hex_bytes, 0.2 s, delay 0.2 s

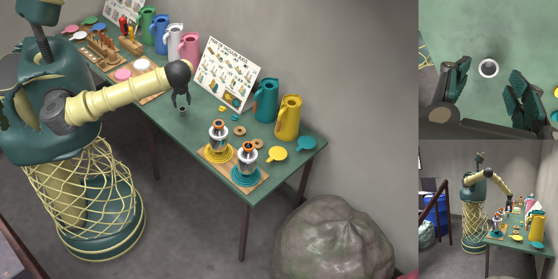R -181 1557 1668, 0 100 0, 96 0 27, 66. Base. Camera 1665, -1 75 66, 100 1 0

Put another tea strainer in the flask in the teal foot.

80E80791E7F3818800694800800800
